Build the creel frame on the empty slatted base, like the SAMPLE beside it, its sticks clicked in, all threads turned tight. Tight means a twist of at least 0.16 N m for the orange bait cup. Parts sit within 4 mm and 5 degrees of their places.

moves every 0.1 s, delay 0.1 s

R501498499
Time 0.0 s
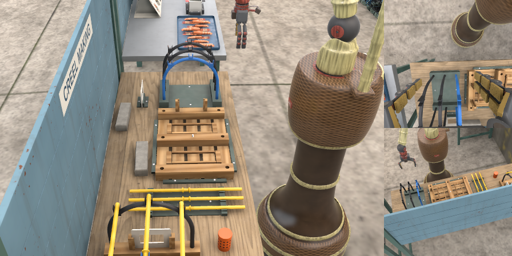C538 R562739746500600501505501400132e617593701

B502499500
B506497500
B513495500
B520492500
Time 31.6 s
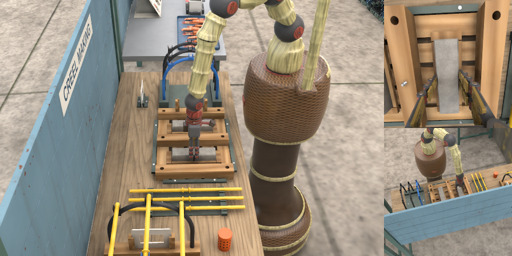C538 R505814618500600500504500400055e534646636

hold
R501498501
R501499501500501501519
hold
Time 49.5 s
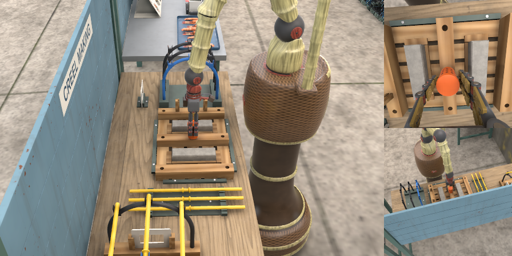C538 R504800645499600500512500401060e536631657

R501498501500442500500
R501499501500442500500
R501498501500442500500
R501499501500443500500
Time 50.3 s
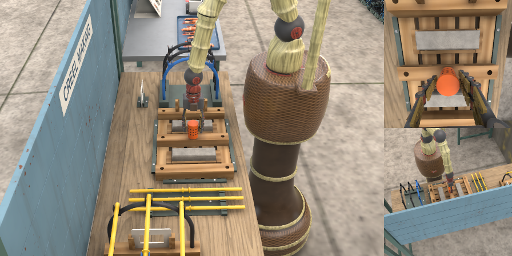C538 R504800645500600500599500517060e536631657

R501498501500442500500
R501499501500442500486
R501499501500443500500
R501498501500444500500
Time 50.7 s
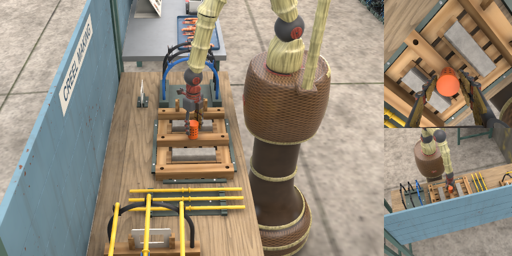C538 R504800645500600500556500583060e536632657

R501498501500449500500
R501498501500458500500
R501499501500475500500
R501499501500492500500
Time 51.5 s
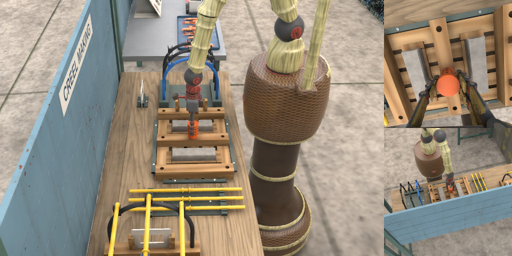C538 R504800645500600501519500598049e536631657

R502499501500557501500
R502499501500558501500
R502499501499558500500
R501499501499558500500
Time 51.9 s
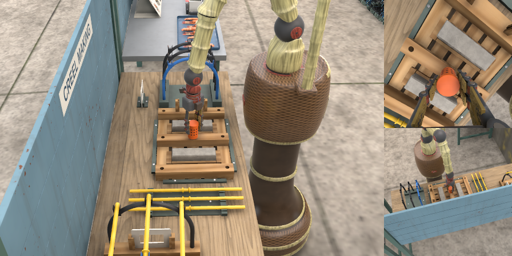C538 R504800645499600501583500556049e536632657

R501499501500558501500
R501499501500558501500
R501499500500558501500
R501499500500558501500
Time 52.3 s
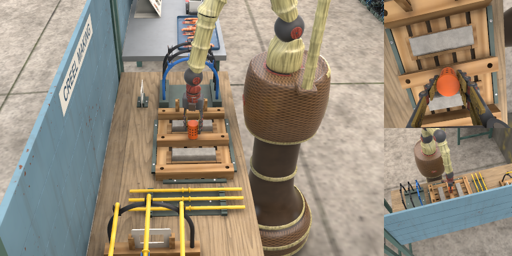C538 R504800645500600500598500478049e536632657

R501499501500558501500
R501499501500557501500
R501499501500557501500
R501499501500558501500
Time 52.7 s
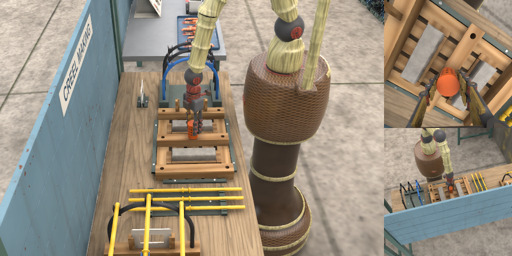C538 R504800645499600500552500415049e536632657

R501499501500558501500
R501499501500558500500
R501499501500558500500
R501499501500558500500
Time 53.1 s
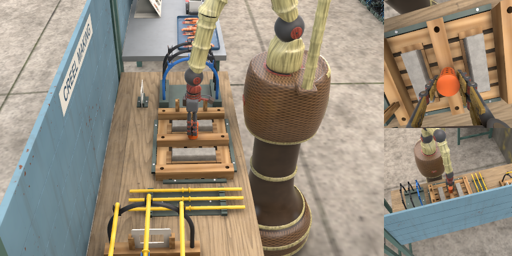C538 R504800645499600500474500403049e537632657

R501499501500558501500
R501499501500558501500
R501499501500558500500
R501499501499558500500
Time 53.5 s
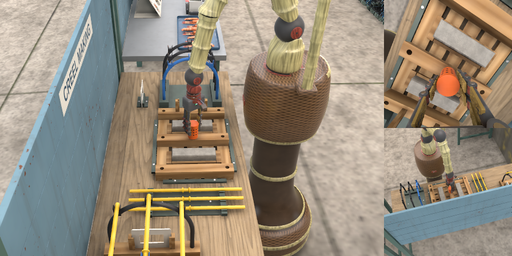C538 R504800645499600500412499452049e537632657

R501499501500558501500
R501499501500558501500
R501499501500558501500
R501499501500557501511
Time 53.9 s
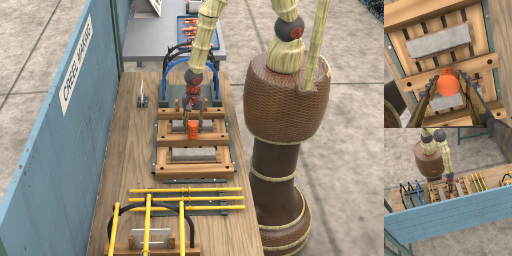C538 R504800645499600500405499530049e537632657

R501499502500551501500
R501499502500542501500
R501499502500526501500
hold
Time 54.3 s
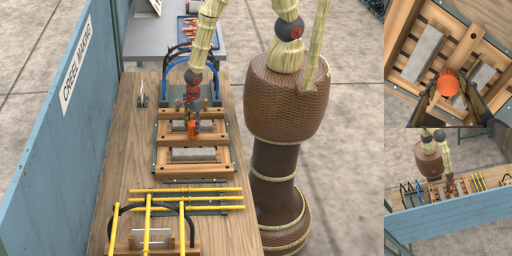C538 R504800645500600500443500582049e538632657

hold
hold
hold
R500498500
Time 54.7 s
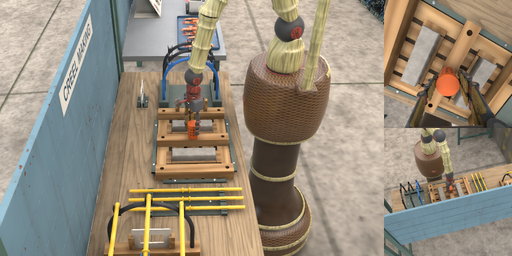C538 R504800645499600500447499585058e538632658

hold
hold
hold
R501498501500484500500
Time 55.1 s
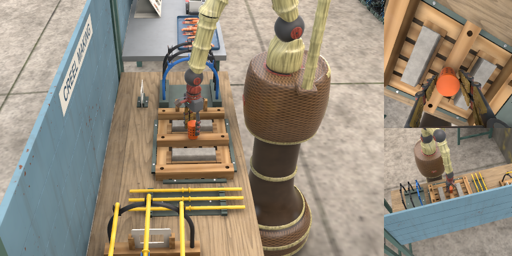C538 R504800645499600500447499585060e538632657

R501498501500467500500
R501498501500453500500
R501499501500446500500
R501499501500443500500
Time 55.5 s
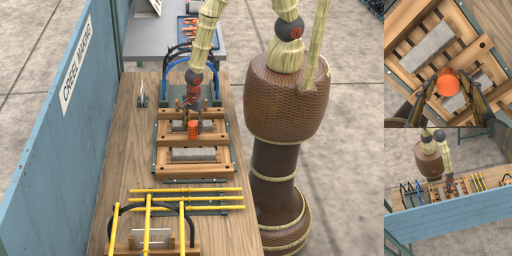C538 R504800645499600500414499550060e538632657

R502499501500442500500
R501498501500442500500
R501498501500441500500
R501498501500442500500
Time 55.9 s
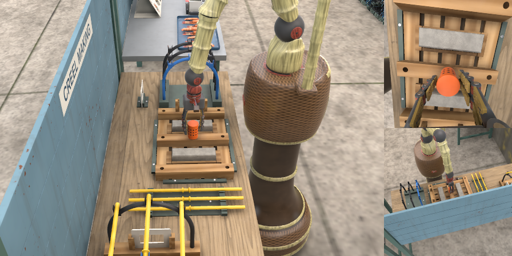C538 R504800645498600500404498472060e537632657

R501499501500442500500
R500498501500442500500
R500498501500441500500
R501498501500441500500
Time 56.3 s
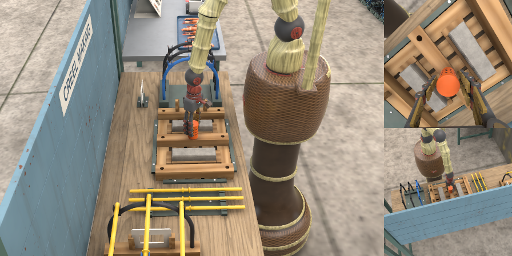C538 R504800645499600500454499411060e537632657

R501499501501442500500
R501498501501442500500
R501498501500442500500
R501498501500441500500
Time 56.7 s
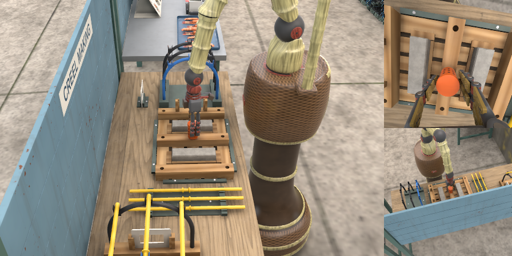C538 R504800645499600500534500406060e537632657

R501499501500442500500
R501498501500442500500
R501498501500442500500
R500498501500441500500
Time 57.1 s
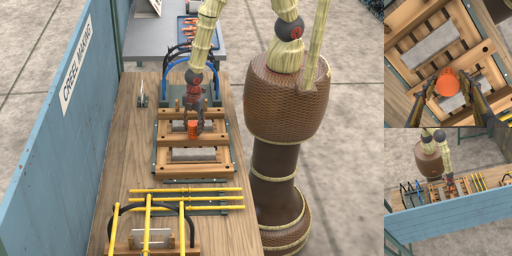C538 R504800645499600500592501460060e537632657

R501499501500441500500
R501499501500442500500
R501499501500442500500
R501498501500442500500
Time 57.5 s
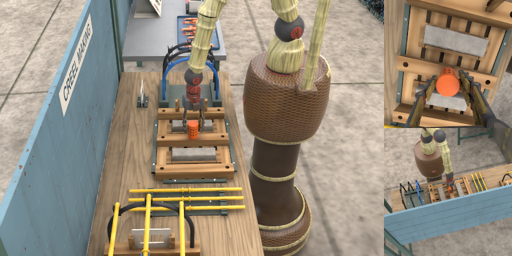C538 R504800645499600500592501539060e537632657

R501498501500442500486
R501498501500442500500
R501499501500442500500
R501499501500448500500
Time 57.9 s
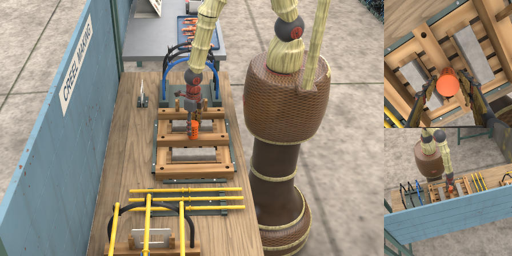C538 R504800645499600500535500594059e536632657

R501498501500457500500
R501498501500474500500
R502498501500493500500
R502498501500515500500
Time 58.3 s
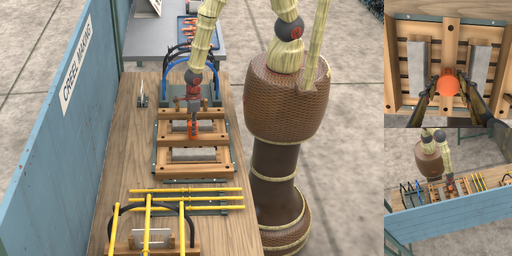C538 R504800645499600500485500599049e536632657

R502498501500532500500
R502498501500546500500
R502498501500554500500
R502498501500558500500
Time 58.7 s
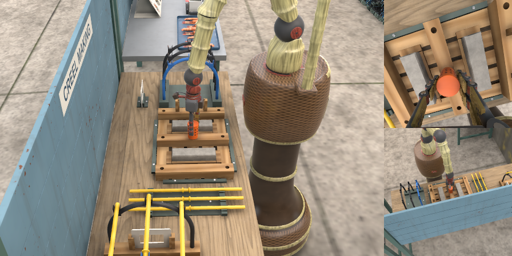C538 R504800645500600500531500595049e536632657

R502498501500559501500
R502498501500559501500
R502498501500559500500
R502498501499559500500
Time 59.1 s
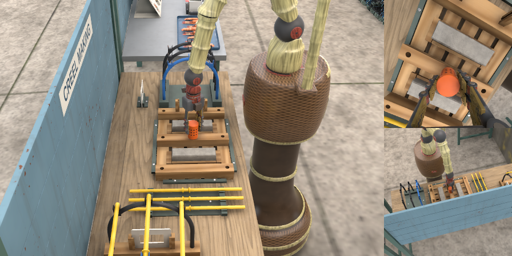C538 R504800645499600500590500544049e537632657

R501498501500559500500
R501498500500559500500
R501498500500559501500
R501498500500559501500
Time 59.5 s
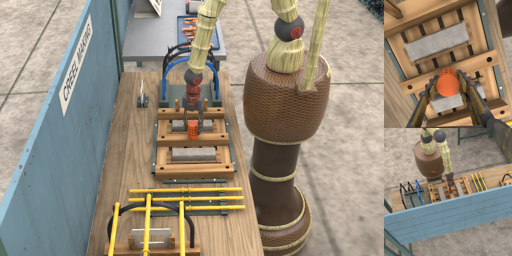C538 R504800645500600500593500464049e537632657

R501498500500558501500
R501498500499558500500
R501498501500558501500
R501498501500558501500
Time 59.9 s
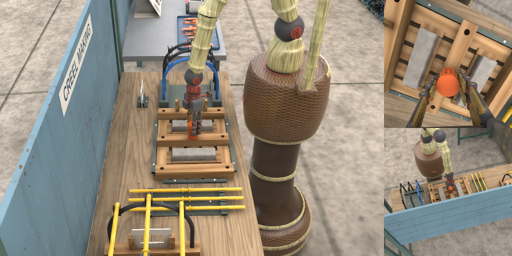C538 R504800645499600500538500407049e537632657

R501498501500558501500
R501498501500558500500
R501498501499559500500
R501498501500559500500
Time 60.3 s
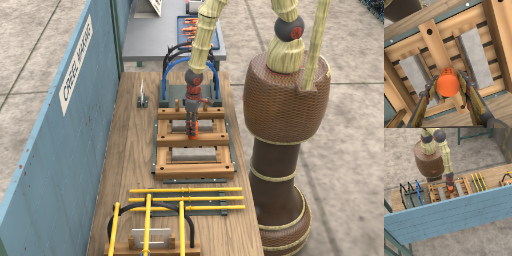C538 R504800645499600500459500409049e537632657

R500498501500558501500
R501498501500558501500
R501498501500558501500
R501498501499558501500
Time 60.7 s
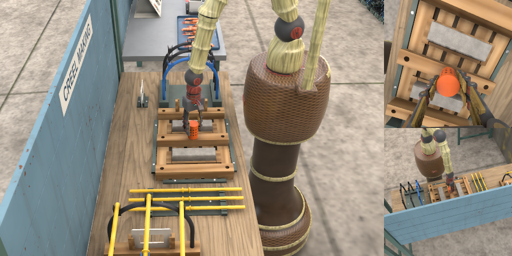C538 R504800645499600501406499467049e537632657

R501498501499558501500
R501498502500558501500
R501498502500557501511
R501498502500552501500
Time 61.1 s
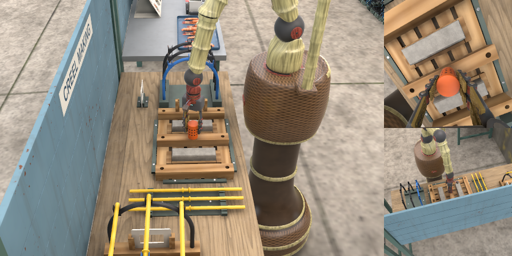C538 R504800645500600501411499545049e537633657

R501498502500543501500
R501498502500526501500
hold
hold
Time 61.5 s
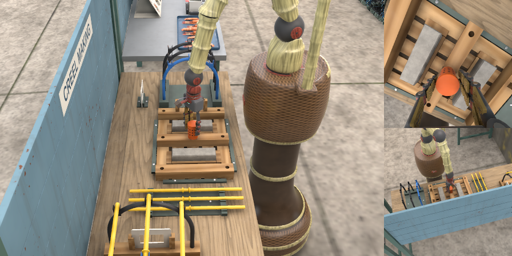C538 R504800645499600500444499583060e538633658

hold
R501499500
hold
hold
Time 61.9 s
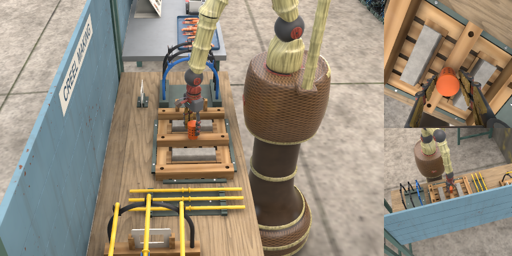C538 R504800645499600500444499583060e538633657

hold
R501498501500485500500
R501498501500468500500
R501498501500454500500
R501499501500448500500
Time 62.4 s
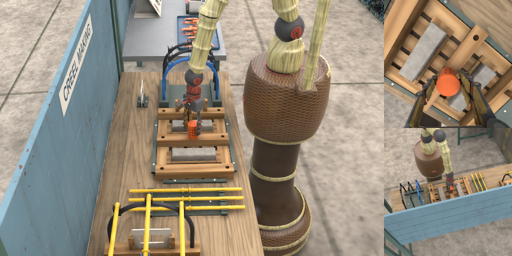C538 R504800645499600500428499570060e538633657

R501499501500444500500
R501499501500443500500
R501498501500443500500
R501498501500444499500
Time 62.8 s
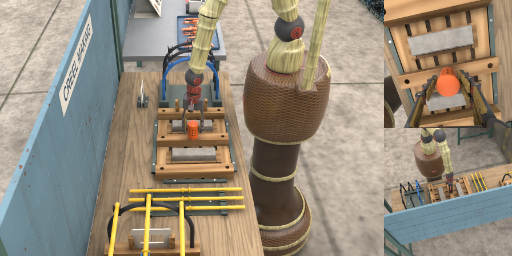C538 R504800645498600500400498501060e537632657

R501498501500444499500
R501499501500443500500
R501499501500443500500
R501498501500443500500
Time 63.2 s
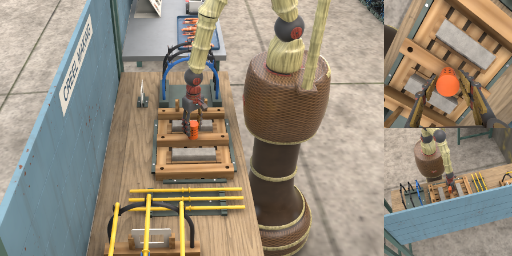C538 R504800645499600500429499430060e537632657

R501498501500444500500
R501498501500444500500
R501498501500444500500
R501498501500443500500
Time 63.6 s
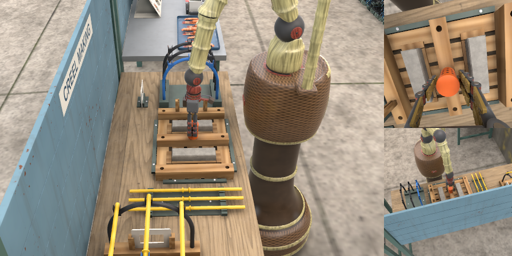C538 R504800645499600500499500400060e537632657

R501499501500443500500
R500499501500443500500
R500498501500444500500
R501498501500444500500
